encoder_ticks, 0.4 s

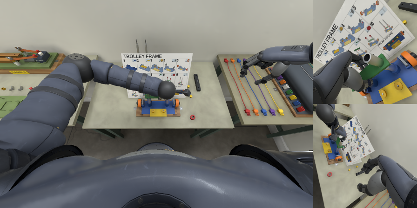R joints 1 68 31 126 95 -91 -8, 381 -351 383, 0 0 -100, 76 65 0, 37, tips 15 21 125, 24 72 126, 7 72 126, -10 40 66, -21 39 59. L joints 76 10 -105 107 38 -95 99, 451 -18 151, -1 19 -98, -100 1 1, 32, tips 16 -22 125, 24 -70 125, 7 -70 126, -10 -43 56, -22 -42 51. Torso joints 720. Base. Head 0 63. Camera 114 0 691, 45 0 -89, 0 -100 0
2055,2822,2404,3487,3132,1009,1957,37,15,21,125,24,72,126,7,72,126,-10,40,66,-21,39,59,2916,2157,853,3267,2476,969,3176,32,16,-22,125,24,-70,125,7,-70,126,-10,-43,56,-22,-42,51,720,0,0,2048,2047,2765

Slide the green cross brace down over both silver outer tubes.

2055,2822,2403,3487,3132,1009,1957,36,15,20,125,24,72,126,7,72,126,-10,40,66,-21,39,59,2902,2154,834,3251,2458,986,3185,18,18,-48,117,22,-57,121,6,-57,121,-10,-43,56,-22,-42,51,720,0,0,2048,2047,2765
